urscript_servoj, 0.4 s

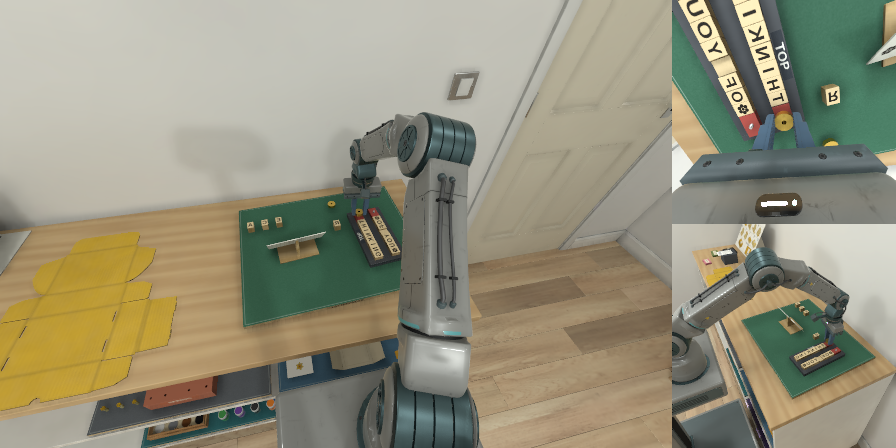R joints 21 51 20 81 -18 53 -169, 658 -80 61, -1 2 -100, 11 99 2, 25. Torso joints 507. Base. Camera 1 134 719, 68 -14 -72, -20 -98 0
servoj([0.3588, 0.8850, 0.3547, 1.4051, -0.3167, 0.9175, -2.9562])
rq_move(197)
set_torso([0.507])
set_base([0.000, 0.000, 0.0000])

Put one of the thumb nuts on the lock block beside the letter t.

servoj([0.3625, 0.9000, 0.3544, 1.3821, -0.3169, 0.9279, -2.9649])
rq_move(220)
set_base([0.000, 0.000, 0.0005])
